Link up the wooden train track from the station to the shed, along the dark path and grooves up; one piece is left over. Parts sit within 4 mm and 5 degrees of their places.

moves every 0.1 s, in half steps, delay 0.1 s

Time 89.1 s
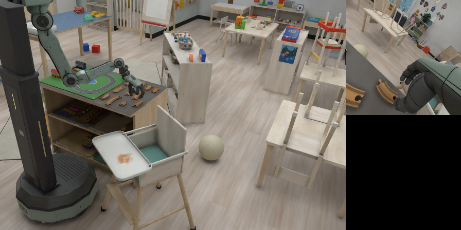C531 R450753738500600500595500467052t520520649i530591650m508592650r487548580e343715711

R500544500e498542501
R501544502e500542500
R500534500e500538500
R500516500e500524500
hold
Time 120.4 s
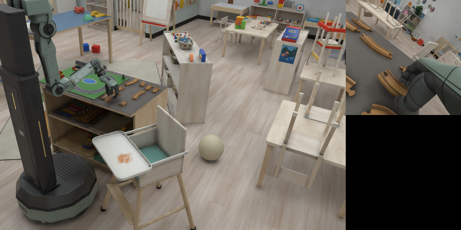C531 R403764755501600500590499456035t520528648i531581650m508581650r487549574e319730703

R406478547498460501500t501519496i499490498m499490497r500501497
R394480553501454502500t501518496i498491498m499491497r500501497
R392486554501454502500t501515497i499492498m500492497r500501497
R394494553501454502500t501513498i499493499m500493498
R394500553501454504500t501512498i499494499m500494498r500501498
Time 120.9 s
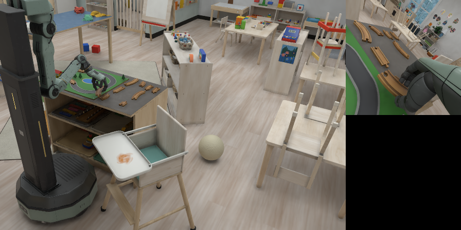C531 R376759769502600499600498493035t520527648i531581650m508581650r487550569e313730693

R392500556501454504500t501511498r500502499
R392502556501454504500t501510498i500495498m499495498
R392506556501454504500
R394510553501454504500t501509499i500496499
R392518554501454504500t501513497i499495499
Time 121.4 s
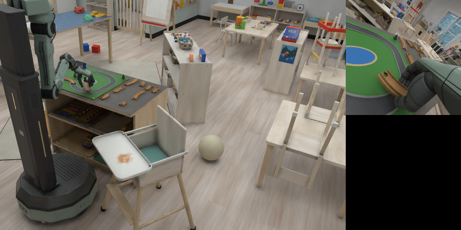C531 R346759784501600499593499536036t520526649i531581650m508581650r487552568e315730687

R397524552501456502500t501516497i499493499m500493498
R423522541501468502500
R454514526501480504500
R479506512t501514497
hold
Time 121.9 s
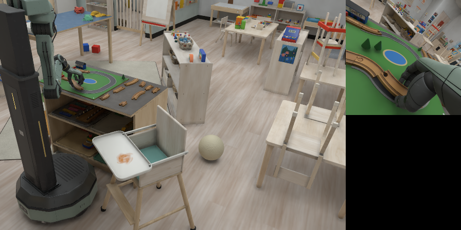C531 R326764794501600500578499562035t520527648i531582650m508581650r487552568e318730690

R500500500t500512498i499494498m500494498
hold
R500500500500498500500t500511498
R501500502500494500500t501512498i500494499
R503500501500492500500t501514497
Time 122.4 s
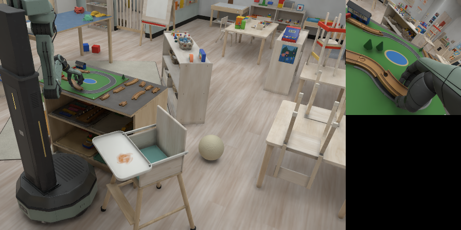C531 R325764794500600500577500564036t519526649i530581650m509581650r487552568e318730690

Rm499493498
R500502500
Rt501513498
Rt501512498m500494498
R500502500
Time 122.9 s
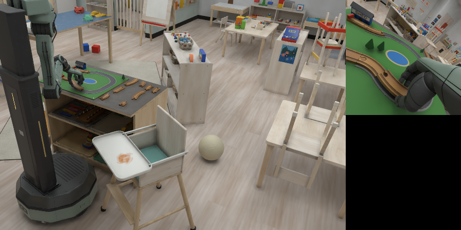C531 R326765794500600500575500566036t519527649i531581650m508581650r487552568e318730689

Rt501512498
R502504499t501511498i499495499
hold
R498502501m500495498
R496502499
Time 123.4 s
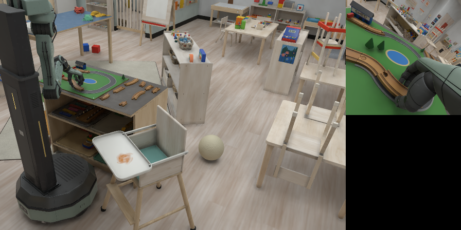C531 R326765794500600500575500566036t519526649i530582650m508581650r487552568e318730689

R498502501
R503502501
hold
R498502501
hold
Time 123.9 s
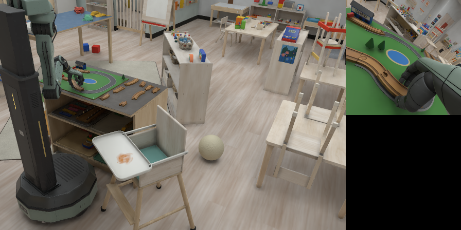C531 R326766795500600500575500566036t519527649i530582650m509582650r487552568e318730689

R498504501
R501506502
R500506500
hold
hold
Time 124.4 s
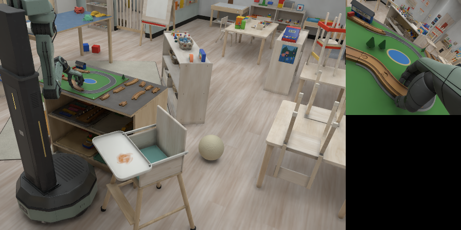C531 R325767795500600500575500566036t519527649i530582650m509582650r487552568e318730689

R500500500
hold
Rt501509498i500496499m499496499
Rt500503500i500499500m500499500
Rt500499500i500501500m500501500
hold
Rt500499500i500501500m500501500
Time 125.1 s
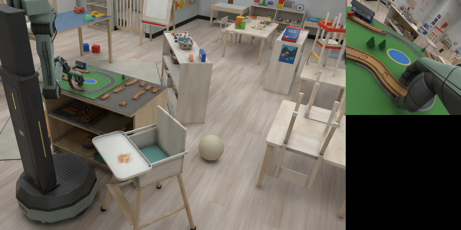C531 R325767795500600500575500566039t519525649i531583650m509583650r487552568e318730689

Ri500501500m500501500
Rt500497500i500503500m500503500
Rt500494500i500508500m500508500r500498503
Rt500492500i500511500m500511500r500497507
Rt500490500i500511500m500512500r500497508
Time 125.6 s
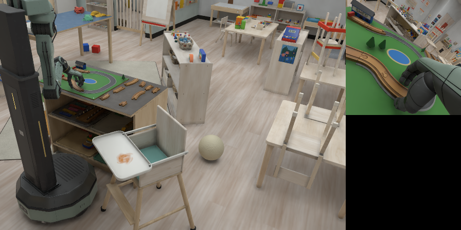C531 R325767795500600500575500566049t519521649i531589650m509589650r487551569e318730689

Rt500491500i500510500m500510500r500499507
Rt500495500r500499505
hold
Rr500500502
hold
hold
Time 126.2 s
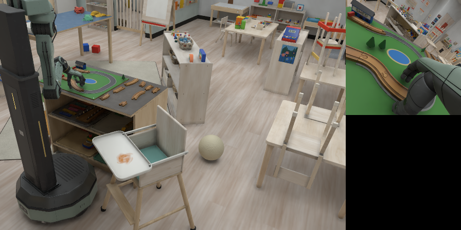C531 R325767795500600500575500566070t519511649i531601650m509601650r487549580e318730689

R500498500
R500488500
R502478499500502500500
R514476493500508500500
R533478485500518500500
R563480468500534500500
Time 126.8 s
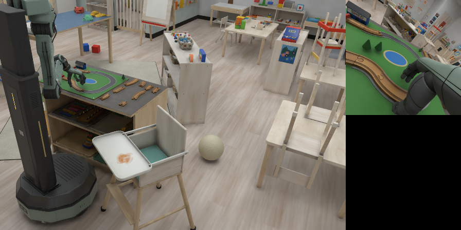C531 R328763794500600500578500562070t519511649i531601650m509601650r487549580e318730689

R590480454500548500500
R601488448500554500500
R601496448499554498500
R603500448497554499500
R603500448497554499500
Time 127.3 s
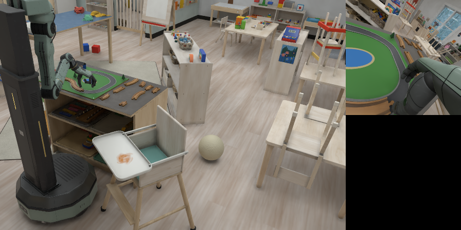C531 R353760781499600501598501521070t519511649i531601650m509601650r487549580e315730689

R601500448499556496500
R601502448499556496500
R603510448497554499500
R599518449497552499500
R574520464499540496500
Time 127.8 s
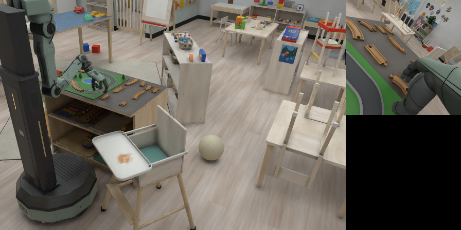C531 R381761766499600501595502469070t519511649i531601650m509601650r487549580e315730697

R545518478499524496500
R520512489499512496500
hold
hold
R500508500t500502500i500499500m500498500
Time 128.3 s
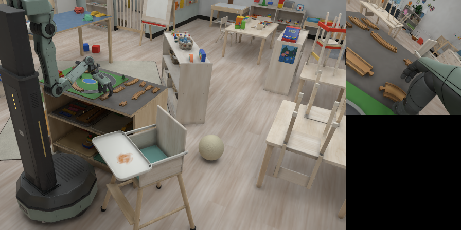C531 R389764762500600500589500454070t519511649i531601650m509601650r487549580e317730701

R500518500t500505500i500495500m500495500
R500522500
R501524502t500504500i500495500m500495500
R500520500t500504500i500495500m500495500
R500514500t500504500
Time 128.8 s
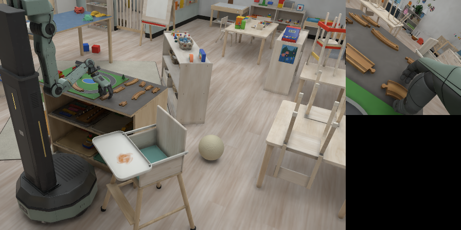C531 R389770762501600500589500454058t519518649i531595650m509595650r487549580e317730700

R500508500
R500504500t501509499i500495499m499495499r500500497
R500504500498500501500t501510499i500495499r500500496
Rt501508499
Rt500496500i500503500m500503500r500500503
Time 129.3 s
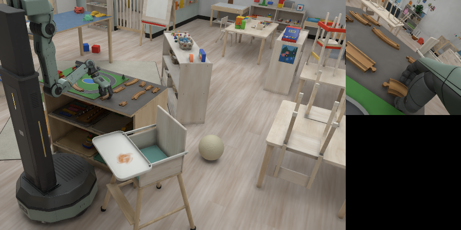C531 R389771762500600500589500454043t520526648i531588649m508588649r487549576e317730700

Rt499493501i500504501
R500500500t499492501r500500503
R498494501t499493501
R500484500t500495500i500501500
R500472500t500497500
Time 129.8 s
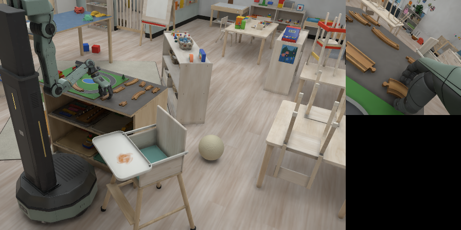C531 R389770762500600499589500454053t519519649i531592650m508591649r487549580e317730700

R500468500t501501500
R500478500t500503500
hold
Rt500502500
hold
hold
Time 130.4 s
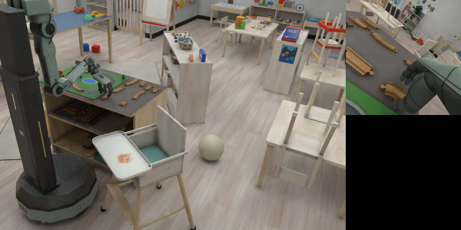C531 R389765762500600499589500454052t519520649i531592650m508591649r487549580e318730702

R504506499
R506514498502498499500
R505522496
R501524497
R500522500
R500516500
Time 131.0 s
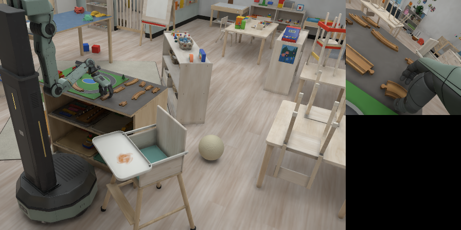C531 R390769762500600500589500455052t519520649i531592650m508591649r487549580e317730700

R500508500
hold
hold
Rt500503500i500496500m500498501
Rt500507500i500495500m500494501
Rt501505500i500495500m500495500
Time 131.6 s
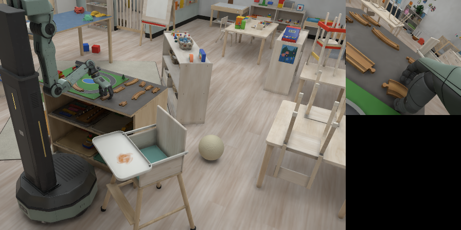C531 R390771762500600501589500455052t519520649i531591650m508591650r487549580e316730700

Rt500505500i500495500m500494500
Rt500505500i500495500m500495500
Ri500496500
Rt500506500
Rt501510498i500496499m500496498r500500499
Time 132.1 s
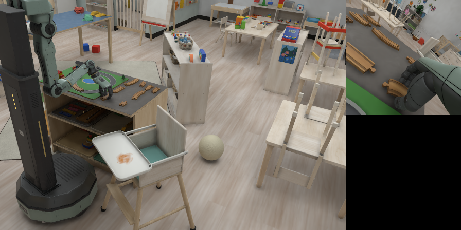C531 R390771762500600501589500455039t519525649i531583650m508583650r487549580e316730700

Rt502517496i499492498m500492497r500500496
Rt502519496i499491498m500491497
Rt501516496i499492498m500493498r500500496
Rt501516497m500493498r500500497
R500500500t501515497r500500497
R500496500t501514497i499494498r500500497
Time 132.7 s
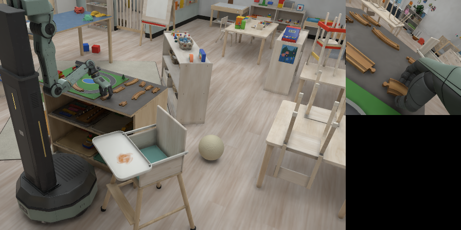C531 R390771762500600501589500455035t519527649i531581650m508581649r487549575e316730700

R500484500i499494499r500501497
R500466500t501513498m500494499r500501497
R498462507500496500500r500501497
R493472522498490501500t501512498r500501497
R482480546498478501500t501510498i500495499m500495498
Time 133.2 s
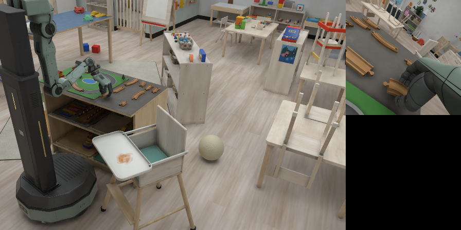C531 R390765762501600501590500456035t519527649i530581650m508581650r487550570e317730701

R470480580500462500500t501508498i500496499m500496498r500502499
R460480600500452500500t500507499
R459482607501448502500
R459488607503448501500t501510498
R459494607503448501500t501512498i499496499m499495499
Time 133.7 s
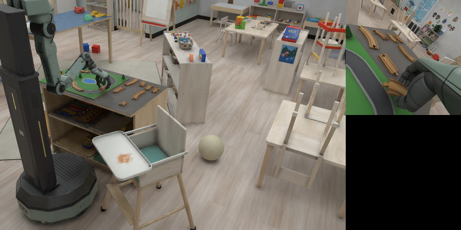C531 R382759784500600499600500491036t519526649i531581650m509581649r487552568e320730708

R459500607503446501500
R459500607503446501500i499495499
R459500607503448501500
R459500609503448501500
R459500609503448501500t501510498i500495499
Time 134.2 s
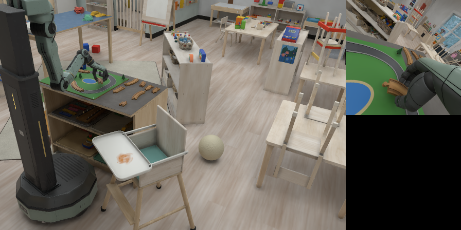C531 R370759814500600499592500540035t519527649i530582650m508581650r487552568e322728719

R459500607503448501500
R459500607503448501500
R459500607503448501500t500509498
R460500607503448501500
R459506607503448501500
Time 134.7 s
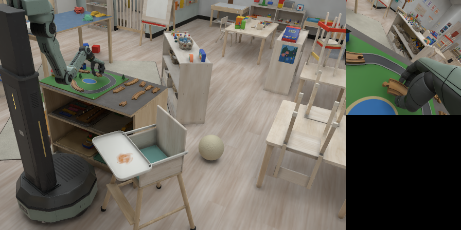C531 R358759844500600499561501579035t519527649i531582650m508581650r487552568e325723737

R461512602503450503500t500511498
R466516592503454503500i499495499
R470518584504460501500t501512498
R476516565504468501500
R484512546503478501500
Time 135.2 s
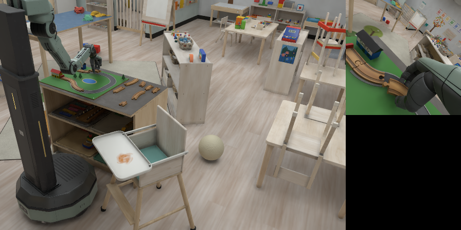C531 R348762871500600499520501598035t519527648i531581650m508581650r487552568e329712757

R493506523503488501500
R500502506t501510498
hold
hold
R500502500
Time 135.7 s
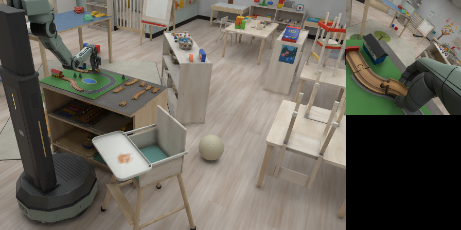C531 R345764877500600500509500600035t519527648i531581650m508581650r487552568e330707762

R500504500
R500504500
R500504500
R499502498
R501502497
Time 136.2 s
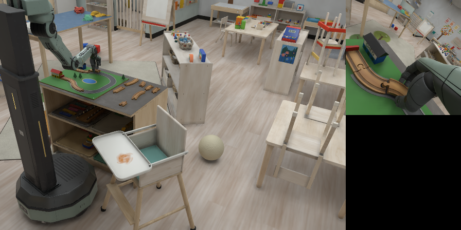C531 R345765877500600501509500600035t519527648i531581650m508581650r487552568e330707762

R500502500
R499502503
R498502501
R499502496
R499502498
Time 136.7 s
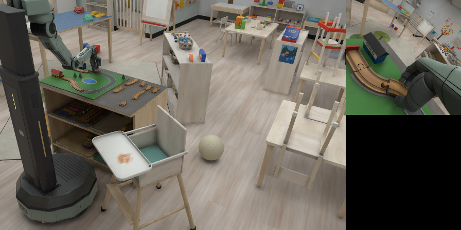C531 R345766877500600501509499600035t519527648i531581650m508581650r487552568e330708762

hold
R499502503500498500500
R496506501500496500500
R498506501
R500504500
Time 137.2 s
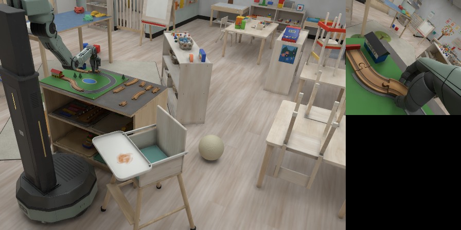C531 R345767877500600500508500600035t519527648i530581650m508581650r487552568e330707762

R500502500
hold
hold
Rt500505499i500497499m500497499
Rt500501500i500499500m500499500
Rt500499500i500501500m500501500
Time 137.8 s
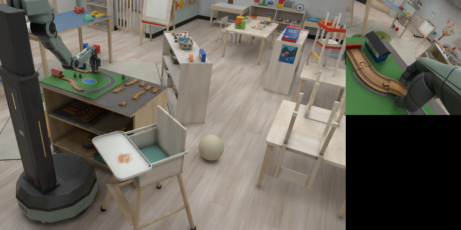C531 R345768877500600501508500600036t519527648i531581650m508581650r487552568e330707762

hold
Rt500499500i500502500m500501500
Rm500502500
Rt500495500i500505500m500505500r500500501
Rt500493500i500509500m500510500r500498505
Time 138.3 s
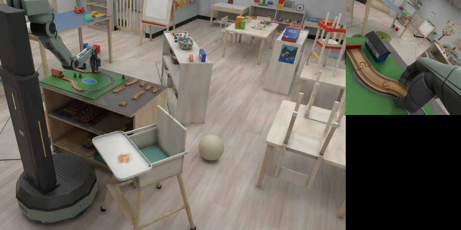C531 R345768877500600501508499600040t519525649i531584650m508583650r487552568e330707762

Rt500490500i500511500m500512500r500497508
Rt501490500i500511500m500512500r500497508
Ri500509500m500508500r500499506
Rt500497500i500505500r500500504
Rr500500502
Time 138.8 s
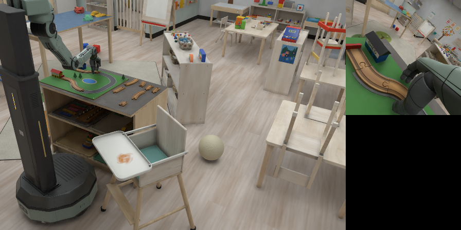C531 R345768877500600501508499600068t520512649i531599650m508599650r487548577e330707762

hold
Rr500500501
hold
R500492500
R500482500
R505476490500502500500
R513478476500508500500
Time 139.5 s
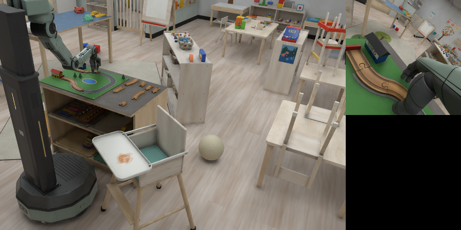C531 R345766877500600501508499600070t519511649i531600650m508600650r487549580e330707762

R527480455500518500500
R543482428498530501500
R554484410498536501500
R559492400500540500500
R561500394498542501500
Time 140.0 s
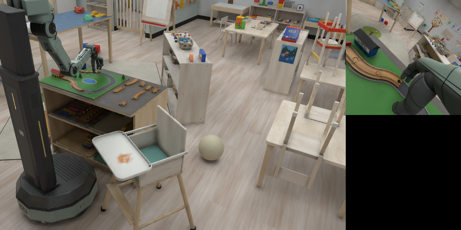C531 R354760862499600501528499596070t519511649i531600650m508600650r487549580e329717749

R563502394498542501500
R563502394497544499500
R563502394497544499500
R563500394497542499500
R565502393496542499500
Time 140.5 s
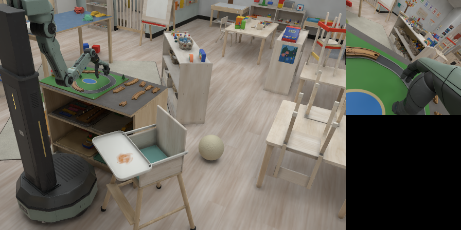C531 R371760833499600502564499577070t519511649i531600650m508600650r487549580e327726728

R565502393496544501500
R563502394498544501500
R563502394497542499500
R563502394497542499500
R563500394497544499500
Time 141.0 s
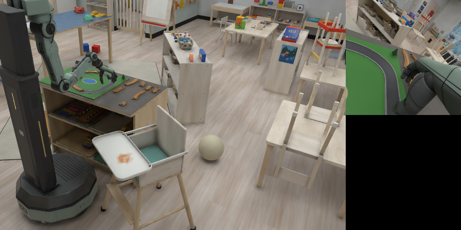C531 R388760803499600502589500545070t519511649i531600650m508600650r487549580e324729713

R565500393497544499500
R565502393497544499500
R564502396497544499500
R564502396497542499500
R565500393496542499500
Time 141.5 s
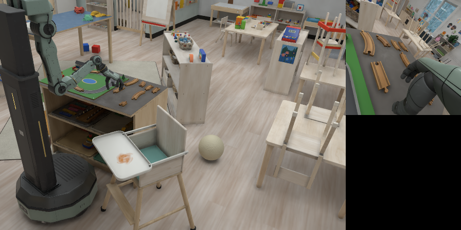C531 R406760774500600502600500505070t519511649i531600650m508600650r487549580e322730706

R565504393497544499500
R565512393497544499500
R557520402497540499500
R542522431497528499500
R524520460497516499500
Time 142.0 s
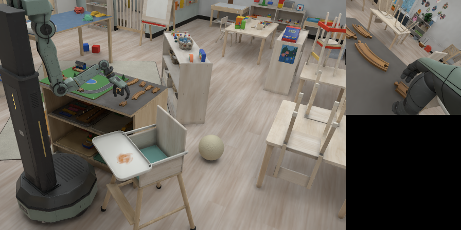C531 R423762745500600501594501465070t519511649i531600650m508600650r487549580e325730705

R511512482497508499500
hold
hold
R502516499t500501500m500499500
R502530499498500501500t500504500i500496500m500495500
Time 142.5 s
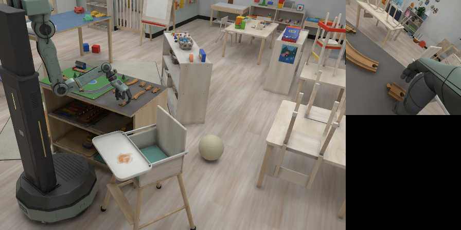C531 R426765740500600500591500458070t519512649i531600650m508600650r487549580e326730705

R502530499t500508500i500493500m500492500
R500522500t500510500i500490500m500490500
R500512500t500511500i500489500m500490500
Rt500510500i500489500
Rt500510500i500495500m500494500
